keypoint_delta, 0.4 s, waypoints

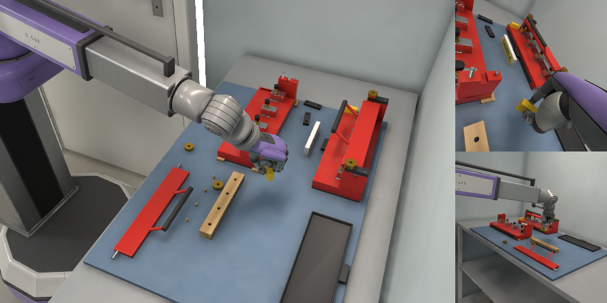R 94 724 691, 0 100 0, 96 0 28, 0, tips 15 41 121, 15 65 123, 6 34 79, -8 28 69, -16 30 59. Base. Camera 820, 0 69 72, 100 0 0

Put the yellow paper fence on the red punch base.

R503446536499501505500501496t501511495i501491498m500499494r500500495l500501498 B500500500
